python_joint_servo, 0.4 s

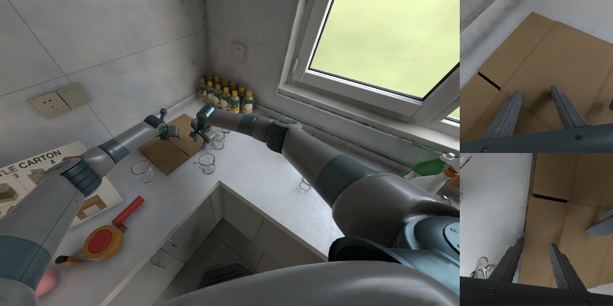R joints 65 10 -79 58 61 -62 -76, 787 -8 25, 29 21 -93, 76 53 36, 51. L joints 63 17 -76 55 48 -49 32, 873 130 29, 55 -13 -82, -22 -97 0, 58. Torso joints 783. Base. Head -14 50. Camera 129 -19 704, 62 -15 -77, -24 -97 0
right.servo_j([1.140, 0.180, -1.379, 1.015, 1.068, -1.076, -1.333])
right.gripper.move(0.051)
left.servo_j([1.105, 0.303, -1.335, 0.964, 0.840, -0.852, 0.565])
left.gripper.move(0.058)
torso.move(0.783)
base.move(0.000, 0.000, 0.000)
head.move(-0.243, 0.872)

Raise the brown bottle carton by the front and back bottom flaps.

right.servo_j([1.165, 0.183, -1.368, 1.038, 1.074, -1.099, -1.322])
right.gripper.move(0.050)
left.servo_j([1.102, 0.294, -1.336, 0.946, 0.852, -0.849, 0.553])
